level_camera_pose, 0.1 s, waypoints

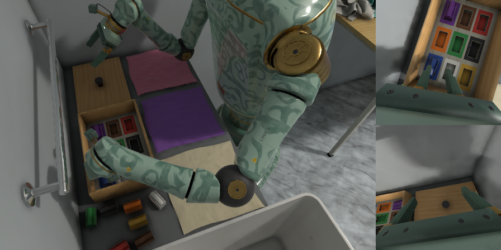R -343 605 762, -71 65 -27, -35 0 94, 110. L -236 709 356, -25 92 31, 90 10 43, 34. Base. Camera 782, 0 81 59, 100 1 0
R414651441429565473465500594110 L441677339475592531590510543034 B500500500

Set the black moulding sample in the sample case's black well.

R414651441429565474464499593110 L445674340475592528586508550034
